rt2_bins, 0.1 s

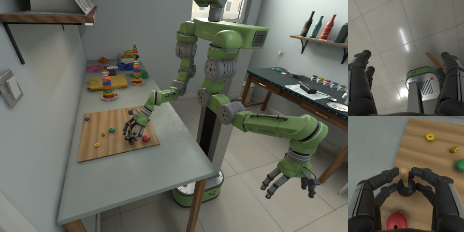R 524 119 67, 66 18 -73, 27 -96 0, 19, tips 18 -19 145, 18 17 144, -18 25 146, -18 -25 146. L 29 660 124, -2 19 -98, 93 -36 -9, 126, tips 18 74 147, 18 -74 147, -18 -74 147, -18 74 147. Base. Camera 556 833 664, -31 -77 -56, -94 35 4

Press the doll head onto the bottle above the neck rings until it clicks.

0 128 128 128 128 128 128 255 128 128 128 128 128 128 128 128 128 128 128 128 128 128 128 128 128 128 0 128 128 128 128 128 128 128 128 128 128 128 128 128 128 128
